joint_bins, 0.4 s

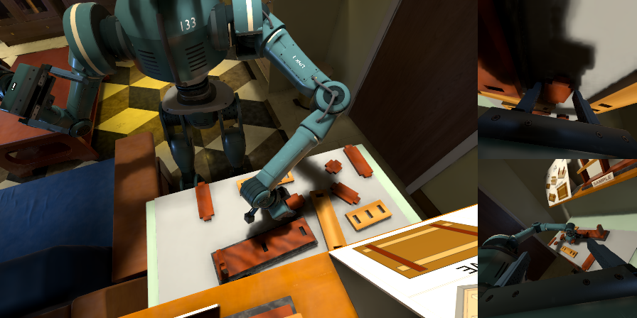R joints 10 37 36 137 -62 88 5, 303 -208 406, 30 93 -22, 84 -36 -41, 110. L joints 68 36 -98 86 -118 99 -18, 436 290 25, -15 52 -84, -96 -28 0, 61. Torso joints 442. Base. Camera 710 155 705, -57 -1 -82, 8 99 -7

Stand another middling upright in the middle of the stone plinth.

128 128 128 128 128 128 128 255 128 128 128 128 128 128 128 90 128 128 128 128
